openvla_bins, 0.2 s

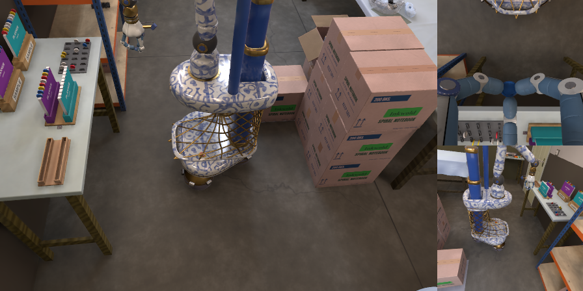R -375 -443 1544, -5 59 81, -38 73 -56, 17, tips 0 -18 133, 14 8 132, -14 8 132. Base. Camera 1915, 6 -59 -80

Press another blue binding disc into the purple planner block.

129 120 117 128 128 128 4 128 128 128 128 128 128 128 128 128 128 128 128
